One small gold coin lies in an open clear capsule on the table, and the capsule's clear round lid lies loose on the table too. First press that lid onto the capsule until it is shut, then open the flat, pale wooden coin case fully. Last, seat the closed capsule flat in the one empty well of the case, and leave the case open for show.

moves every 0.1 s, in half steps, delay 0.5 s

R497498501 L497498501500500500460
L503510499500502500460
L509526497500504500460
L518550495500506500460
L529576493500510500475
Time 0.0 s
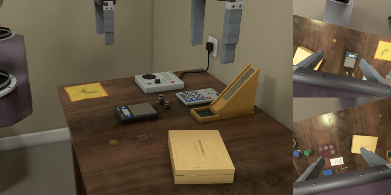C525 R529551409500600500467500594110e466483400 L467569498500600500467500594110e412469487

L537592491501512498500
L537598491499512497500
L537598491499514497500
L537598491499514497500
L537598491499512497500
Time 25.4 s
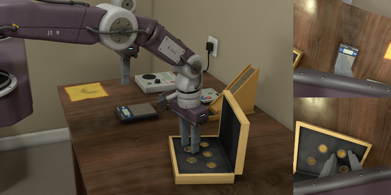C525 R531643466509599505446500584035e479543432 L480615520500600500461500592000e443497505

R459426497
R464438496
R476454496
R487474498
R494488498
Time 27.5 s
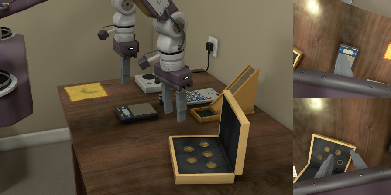C525 R519617465509599506446500584050e472509432 L480614520500600500461500592000e443497505

done
